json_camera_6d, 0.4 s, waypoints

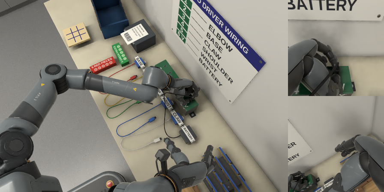R 121 139 611, 5 -42 91, 96 27 7, 96, tips 17 -13 122, 29 106 124, 6 107 125, -18 107 121. L 193 19 938, 39 76 52, -72 61 -34, 3, tips 17 -32 107, 25 -61 109, 6 -44 71, -13 -41 63. Camera 949, -6 -39 -92
{"right": {"position": [0.121, 0.139, 0.611], "rotation": [0.271, -0.870, -0.412, 0.961, 0.266, 0.071], "gripper": 0.096, "thumb": [0.017, -0.013, 0.122], "index": [0.029, 0.106, 0.124], "middle": [0.006, 0.107, 0.125], "ring": [-0.018, 0.107, 0.121]}, "left": {"position": [0.193, 0.019, 0.938], "rotation": [0.572, 0.248, -0.782, -0.722, 0.605, -0.336], "gripper": 0.003, "thumb": [0.017, -0.032, 0.107], "index": [0.025, -0.061, 0.109], "middle": [0.006, -0.044, 0.071], "ring": [-0.013, -0.041, 0.063]}}

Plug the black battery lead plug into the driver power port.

{"right": {"position": [0.121, 0.140, 0.611], "rotation": [0.272, -0.870, -0.412, 0.961, 0.267, 0.071], "gripper": 0.096, "thumb": [0.017, -0.013, 0.122], "index": [0.029, 0.106, 0.124], "middle": [0.006, 0.107, 0.125], "ring": [-0.018, 0.107, 0.121]}, "left": {"position": [0.181, -0.010, 0.924], "rotation": [0.558, 0.269, -0.785, -0.733, 0.602, -0.315], "gripper": 0.008, "thumb": [0.017, -0.028, 0.107], "index": [0.025, -0.064, 0.109], "middle": [0.006, -0.044, 0.075], "ring": [-0.013, -0.040, 0.067]}}
